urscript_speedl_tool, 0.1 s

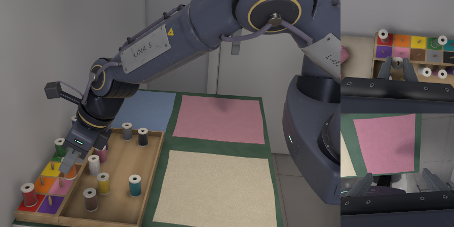R 184 349 997, 0 100 0, 13 0 99, 110. L -204 467 603, -49 87 6, 13 0 99, 25. Base. Camera 570, 0 50 86, 100 -1 0

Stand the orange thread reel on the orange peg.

speedl(in_tool([0.000, 0.000, 0.000, 0.00, 0.00, 0.00]), a=5) # right
rq_move(0) # right
speedl(in_tool([0.171, 0.025, 0.102, 0.00, 0.00, 0.00]), a=5) # left
rq_move(203) # left
set_base([0.000, 0.000, 0.00])
